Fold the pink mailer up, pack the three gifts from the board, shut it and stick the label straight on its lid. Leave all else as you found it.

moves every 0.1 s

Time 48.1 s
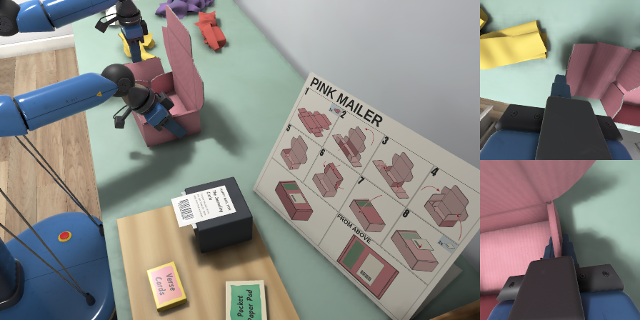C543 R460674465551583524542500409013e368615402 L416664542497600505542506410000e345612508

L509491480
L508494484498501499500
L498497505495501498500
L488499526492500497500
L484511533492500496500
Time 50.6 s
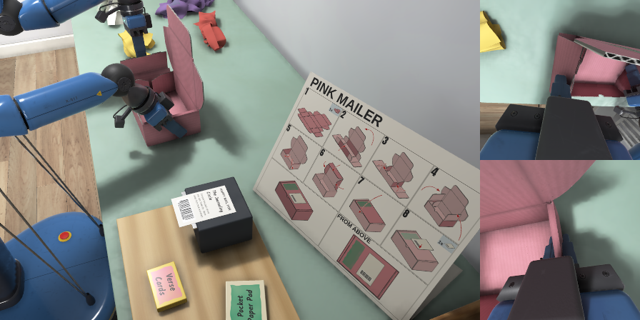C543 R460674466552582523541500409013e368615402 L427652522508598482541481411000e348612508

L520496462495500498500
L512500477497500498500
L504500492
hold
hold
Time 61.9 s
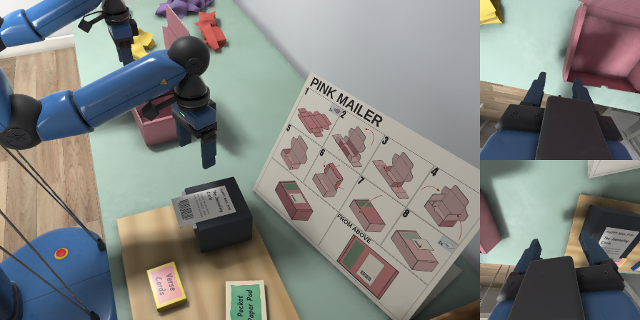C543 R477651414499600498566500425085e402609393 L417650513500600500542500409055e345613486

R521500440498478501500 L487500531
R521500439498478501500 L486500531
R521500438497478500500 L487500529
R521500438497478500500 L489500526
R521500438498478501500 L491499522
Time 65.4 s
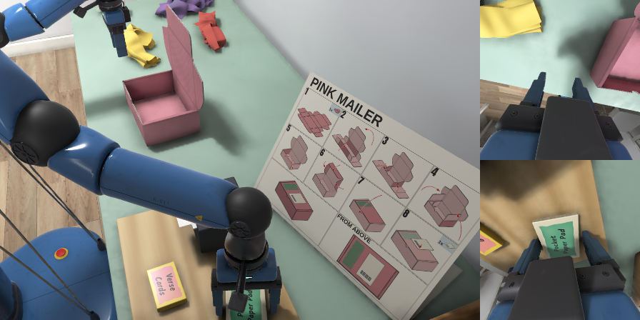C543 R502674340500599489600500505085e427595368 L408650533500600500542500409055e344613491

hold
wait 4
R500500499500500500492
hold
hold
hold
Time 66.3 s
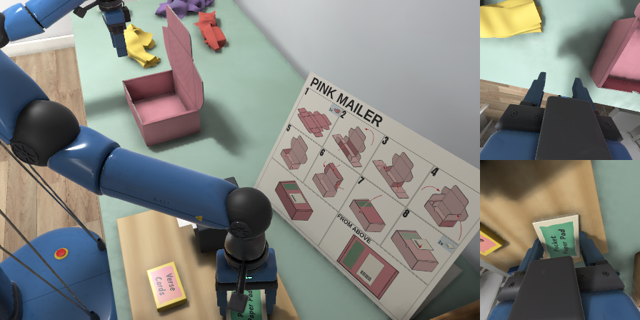C543 R502674340501599489600500505071e427595367 L408650533500600500542500409055e344613491

R500484502
R500466504
R500450506
R497444510
R491456527500498501500
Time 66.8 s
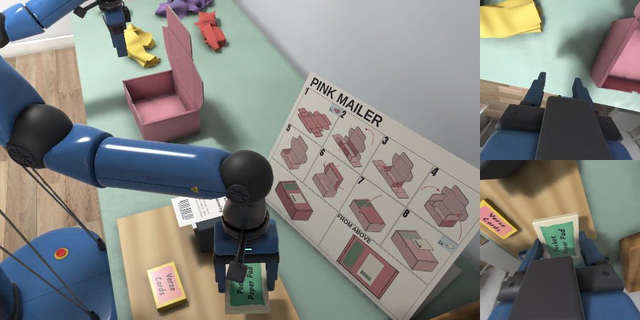C543 R502655343501599489600500505071e424598370 L408650533500600500542500409055e344613491

R485473544500496501500
R480489554500496500500
R478499559501496500500
R477503560501495501500
R477503559500494501500
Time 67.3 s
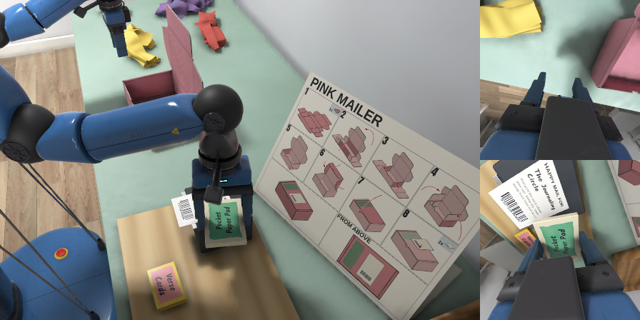C543 R491648371501599489599500513071e412606381 L408650533500600500542500409055e344613491

R477503559500495500500
R477503560501495500500
R477503560501495500500
R477503560501495500500
R477503560501495501500
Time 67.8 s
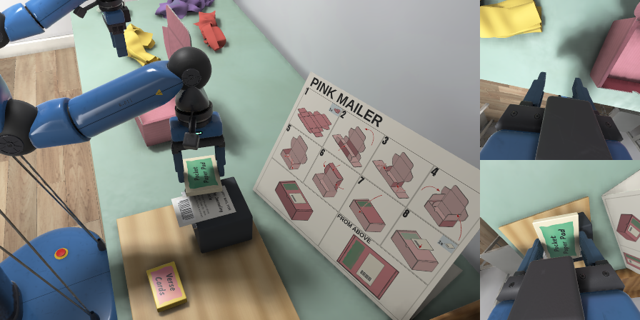C543 R478650403503599489598500522071e401610390 L408650533500600500542500409055e344613491

R477503560501495501500
R477503560501495500500
R477503560501495500500
R477503560500495500500
R476502560500495500500
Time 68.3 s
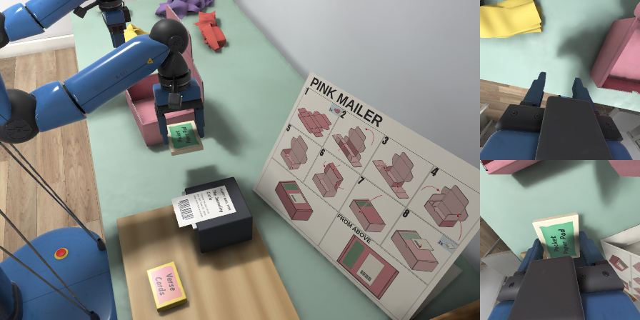C543 R465652436504599489595500531071e398610399 L408650533500600500542500409055e344613491

R476503559501495500500
R476503559501496500500
R475503560501496501500
R475503560501496501500
R476503559501497500500
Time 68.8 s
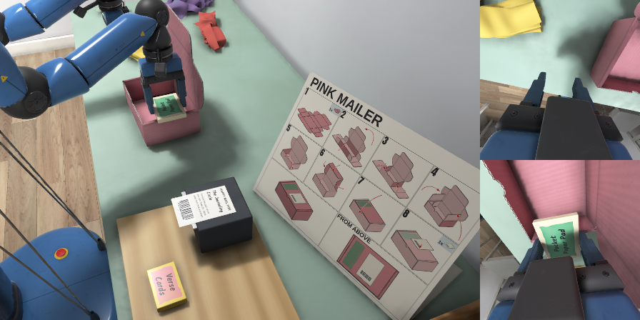C543 R451654468504599489592501539071e398606413 L408650533500600500542500409055e344613491

R477502555501497500500
R481501544501497500500
R486501531501498500500
R493500517
hold
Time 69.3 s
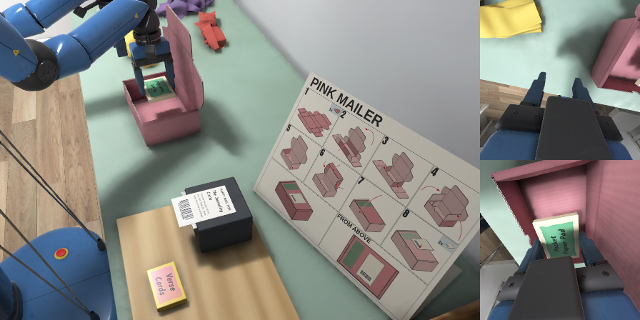C543 R442655488504599490591500542071e399600425 L408650533500600500542500409055e344613491

hold
hold
R499514500
R499528500
R499537500
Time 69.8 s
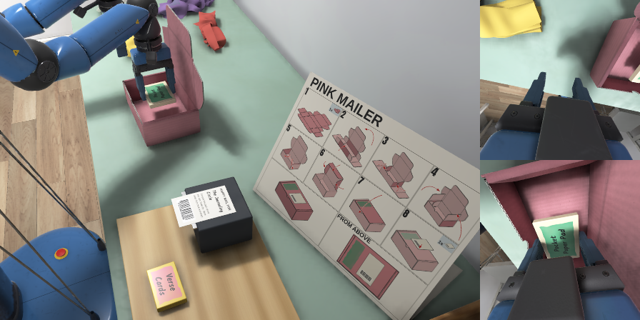C543 R442661488504599490591501542071e399600425 L408650533500600500542500409055e344613491

R500539500
R500532500
R500521500
R500510500
hold
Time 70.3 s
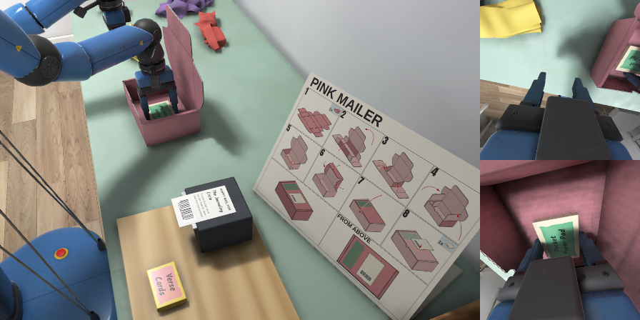C543 R442676488504599490591500542071e400599427 L408650533500600500542500409055e344613491

hold
R499499500500500500512
hold
R500500500
hold
hold
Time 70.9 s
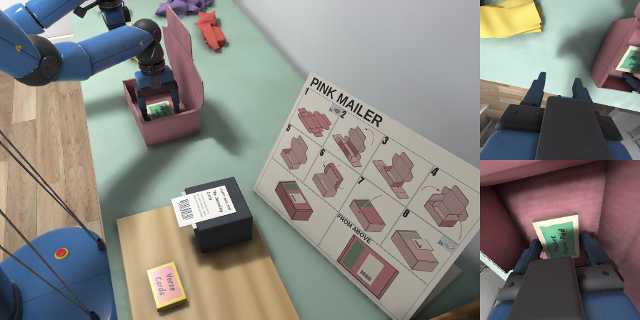C543 R442676488504599490591500542083e400599427 L408650533500600500542500409055e344613491

hold
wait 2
R500484500
R500467499
R501454496500501500500
R504450490500505500500
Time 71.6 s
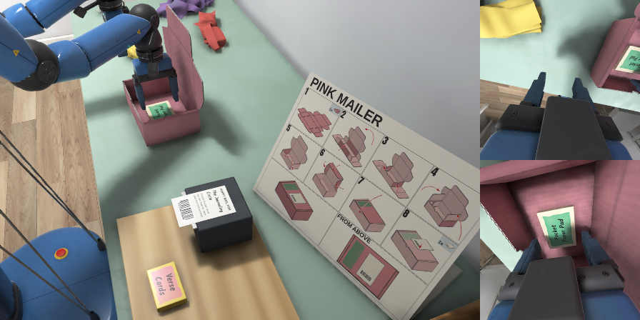C543 R442663488505599491591500542083e398601425 L408650533500600500542500409055e344613491

R511465472500515500500
R519485454501524500500
R523496445502528501500
R523500443502529501500
R520501443501530500500
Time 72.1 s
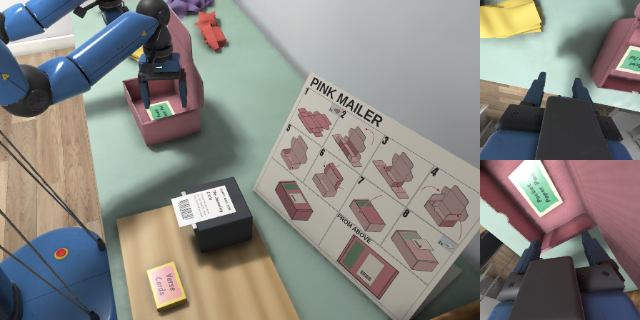C543 R453654464500600493600500501083e399607410 L408650533500600500542500409055e344613491

R517501444501531499500
R512502446501531499500
R507503447500531499500
R503504449500531499500
R499505451501531498500
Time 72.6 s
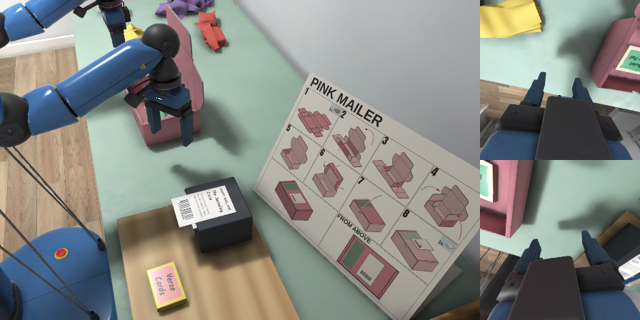C543 R459655435498600496583499444083e393612395 L408650533500600500542500409055e344613491

R495506453501530498500
R492506454500530498500
R490506455499531498500
R490506455500531497500
R490506455500531497500
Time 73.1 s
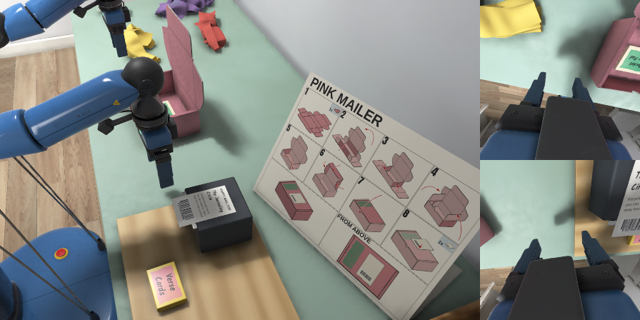C543 R455659409501600498537498407083e380615385 L408650533500600500542500409055e344613491

R489506455500531498500
R490506455500530498500
R491506455500530498500
R493505456500531498500
R495505457499531498500
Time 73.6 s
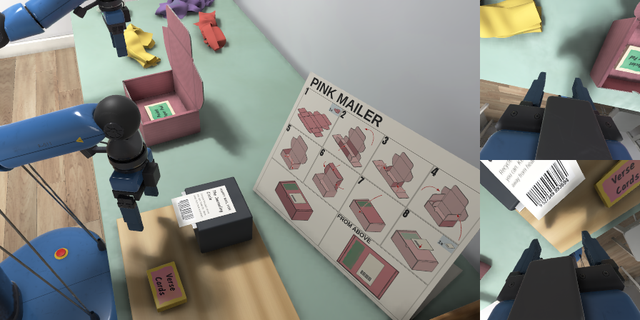C543 R450662384503600498478499402083e369615383 L408650533500600500542500409055e344613491

R500505458499530498500
R505504459499530498500
R512503461499531498500
R519502463498531498500
R526501465498530499500
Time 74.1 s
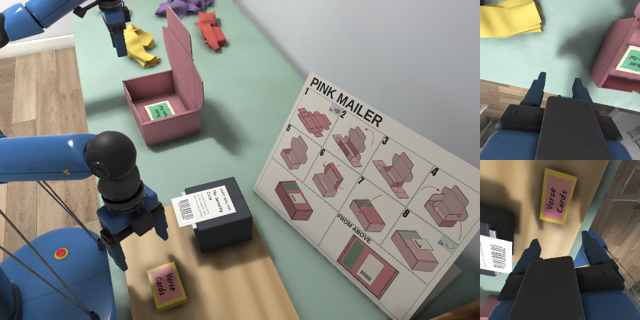C543 R454664362505600495427500432083e374615383 L408650533500600500542500409055e344613491

R529501469498528499500
R523503477498521499500
R514505487498514499500
R506503494499507499500
R501501499
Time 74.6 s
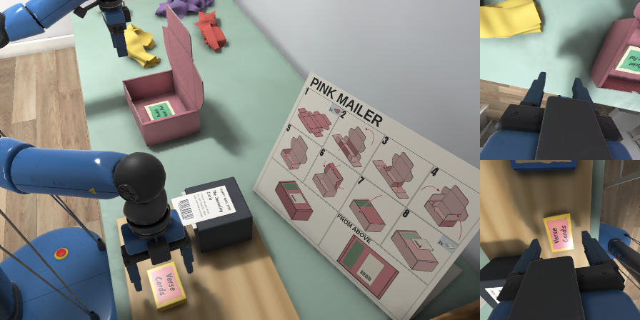C543 R465666351504600491408500461083e386614379 L408650533500600500542500409055e344613491

hold
hold
R500508500500500500485
R500517500
R499518500
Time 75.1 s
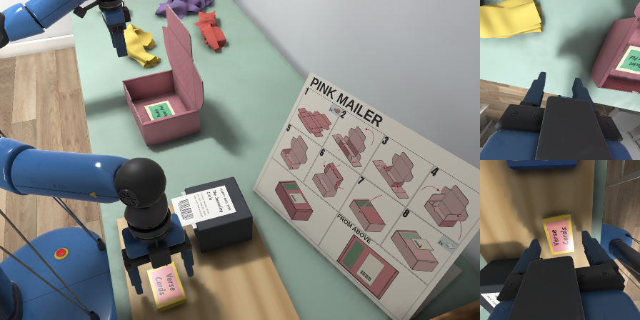C543 R465670351504599491408500462083e386614379 L408650533500600500542500409055e344613491

R500514499
R500508499
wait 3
R500500500
hold
hold
R500500500500500500480
hold
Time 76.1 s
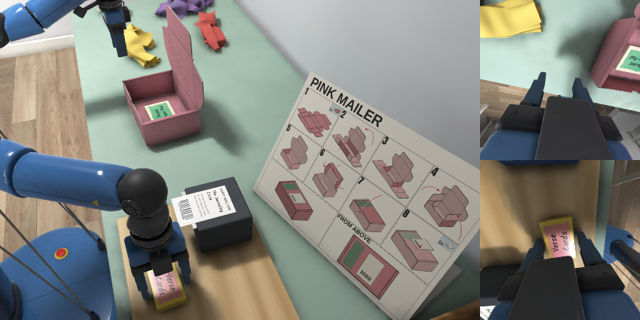C543 R465674351504599491408500461068e386614379 L408650533500600500542500409055e344613491

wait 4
R500499500500500500492
hold
hold
hold
R500484500
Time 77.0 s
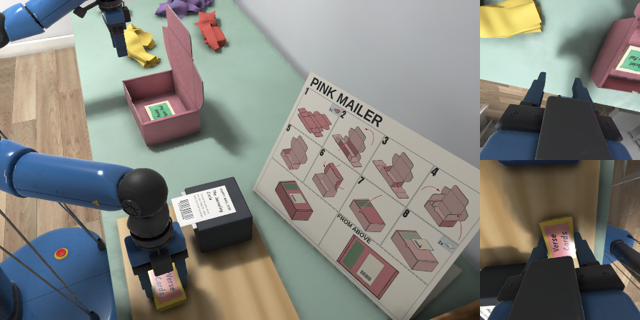C543 R465673351504599491408500461054e386614379 L408650533500600500542500409055e344613491

R500466500
R499451501
R499446505500499501500
R499457523500492501500
R500474542500485500500
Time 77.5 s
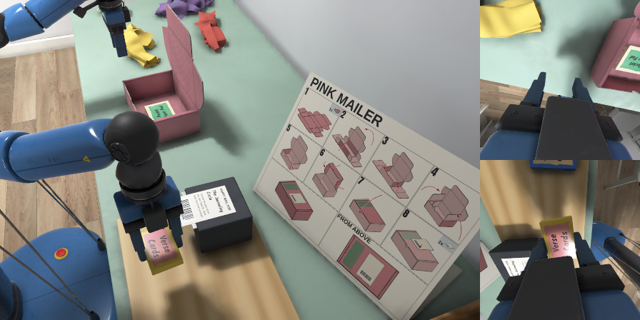C543 R465649358505599491411500454054e387614379 L408650533500600500542500409055e344613491

R499490555500480500500
R499499561501478501500
R498504563501477501500
R498504563501477500500
R499504563501477500500
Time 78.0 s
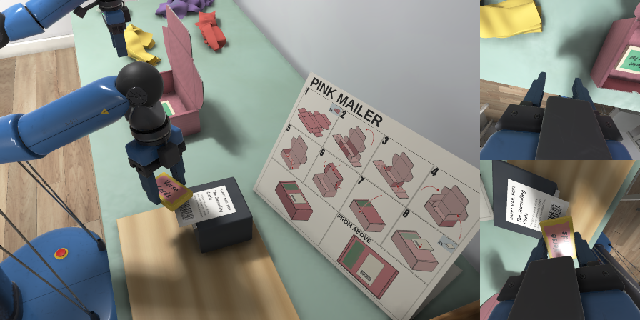C543 R463649391508599493438499422054e383614384 L408650533500600500542500409055e344613491

R499504562501477500500
R499504562501478500500
R499504563501478500500
R498504563501477500500
R496504563501477500500
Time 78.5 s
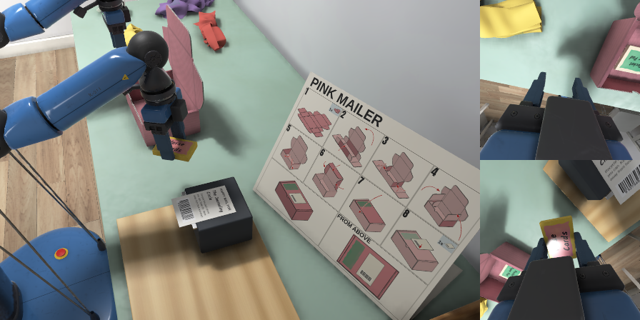C543 R462651425510599497476500403054e387613390 L408650533500600500542500409055e344613491

R493504563501478501500
R490504562501479500500
R486503561501480500500
R482503560500481500500
R479504560500482500500
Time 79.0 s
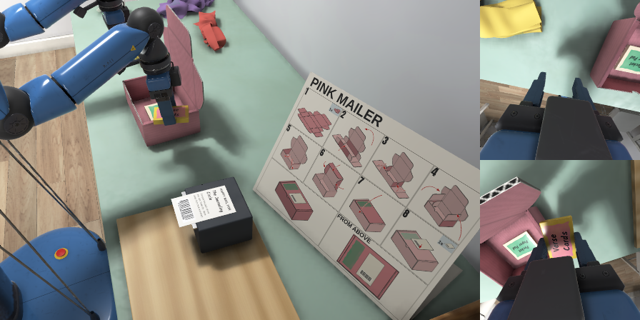C543 R455653458511599500514499401054e393611401 L408650533500600500542500409055e344613491

R477504559501483501500
R477503557501483501500
R477503553501484500500
R481503543501487500500
R487502531501491500500
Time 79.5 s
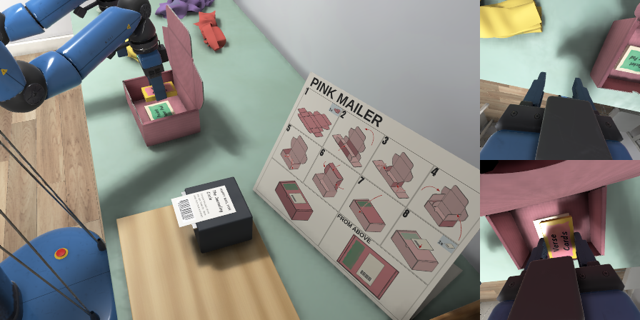C543 R443655486510599504540500408054e395606415 L408650533500600500542500409055e344613491

R493500516
hold
R500500500
R500500500
R500502500
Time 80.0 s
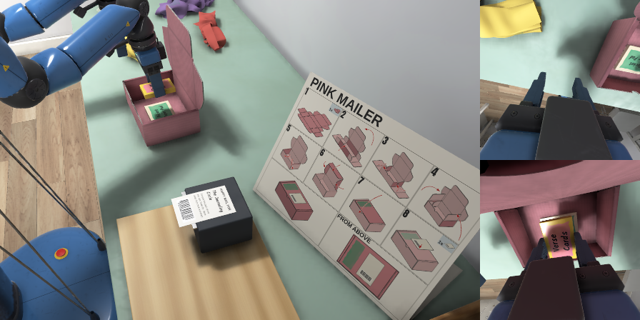C543 R442655488509599505542500409054e395605418 L408650533500600500542500409055e344613491

R500511500
R500523500
R500531500
R500534500
R500527500
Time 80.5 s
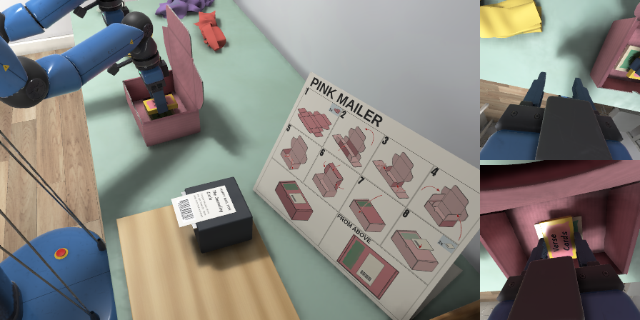C543 R442670488509599504542500409054e395605418 L408650533500600500542500409055e344613491

R499517500
R499508500
hold
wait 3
R500500500500500500512
hold
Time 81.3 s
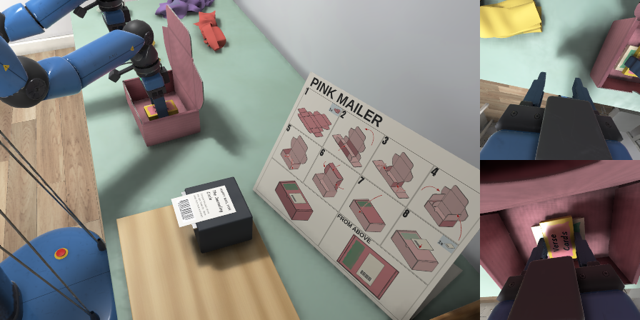C543 R442673488509599505542500409054e395605418 L408650533500600500542500409055e344613491

hold
hold
hold
hold
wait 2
R500484500
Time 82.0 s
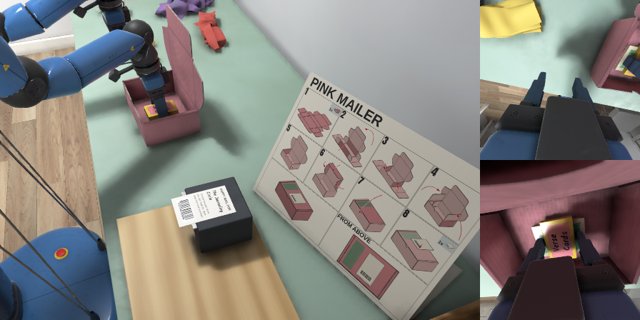C543 R442672488509599504542500409066e395605418 L408650533500600500542500409055e344613491

R501468498
R503458491
R507457481
R514472465
R520491451499501501500
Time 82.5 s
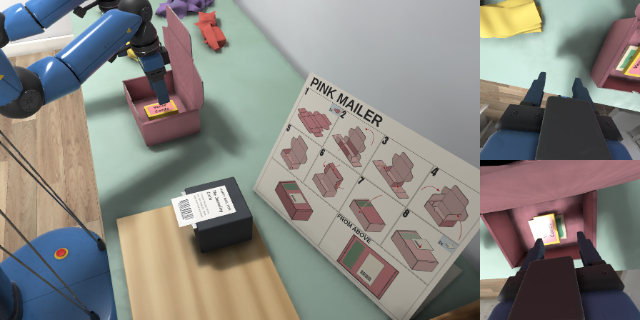C543 R447654477510599505542501409066e394607412 L408650533500600500542500409055e344613491

R523500444499502501500
R523501442
R520501442499502500500
R515502441
R509504440500502500500
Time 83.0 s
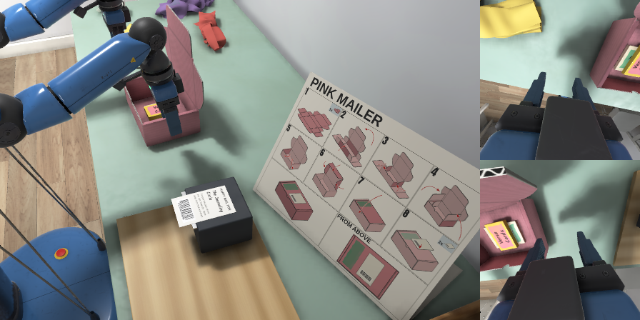C543 R458655445509600505539501408066e391612397 L408650533500600500542500409055e344613491

R504505440
R499506440499502499500
R494507440
R489508440499502500500
R487509440499502500500
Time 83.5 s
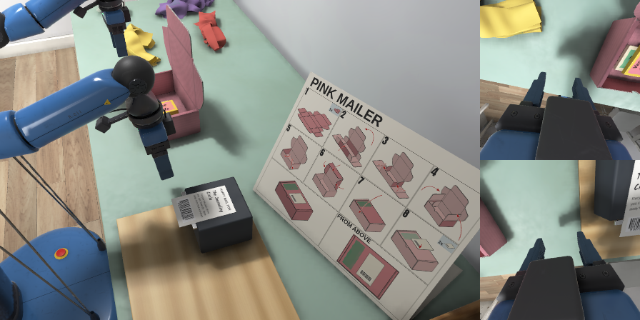C543 R456658412509599505536501407066e378615385 L408650533500600500542500409055e344613491

R486509441499502500500
R487508441499502500500
R488508441499502500500
R491508441499503500500
R497507440
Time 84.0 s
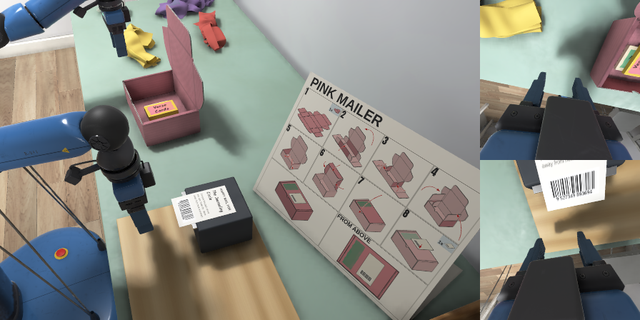C543 R450662380510599504532501405066e365614383 L408650533500600500542500409055e344613491

R503506440499502500500
R511505441499503500500 L500500500
R518503442
R524502444499502500500
R529501446499502501500
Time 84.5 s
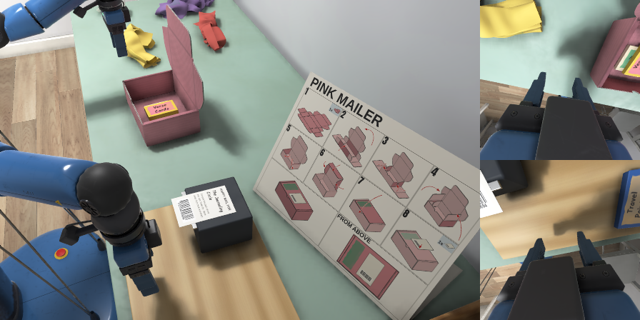C543 R460664349510599504528501404066e379615380 L408650533500600500542500409055e343613491

R532500447499502501500
R532499448499502500500
R531500449499502500500
R529501452499502500500
R520505464499502500500
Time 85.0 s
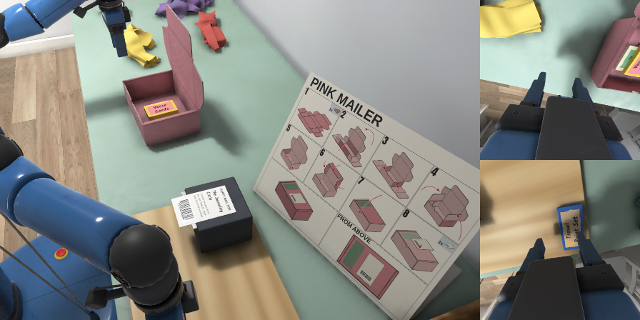C543 R476665322509600503525501403066e402608365 L408650533500600500542500409055e343613491

R510509478
R504507490
hold
hold
hold
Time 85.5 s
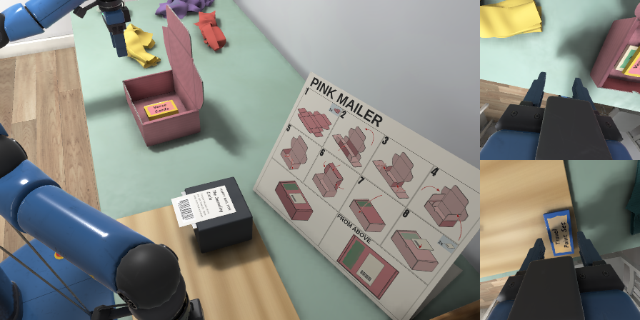C543 R478667318509600502524500403066e406606361 L408650533500600500542500409055e343613491

R501508500500500500497
R501514499
R501514499
R501512499500501499500
R501507500
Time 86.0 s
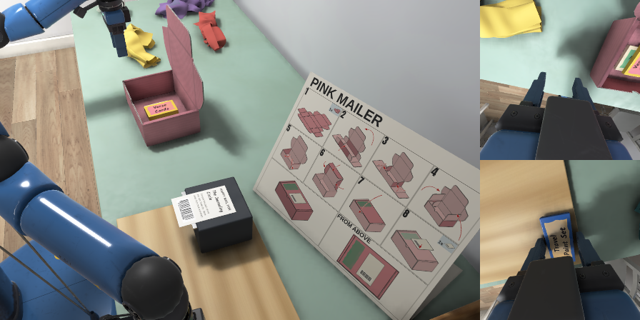C543 R478674318510599503523500403063e407605361 L408650533500600500542500409055e343613491

hold
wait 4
R500500500500500500480
hold
hold
hold
